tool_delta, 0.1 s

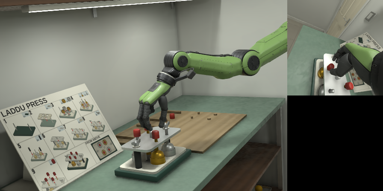R 1 364 1243, -4 100 -2, -87 -4 -49, 29, tips 15 25 124, 23 69 125, 6 69 125, -10 41 58. Base. Camera 521, -2 21 98, 100 10 0

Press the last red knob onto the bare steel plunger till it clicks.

R483487487500500504503t500498500i501501500m500500500r500499505 B500500500
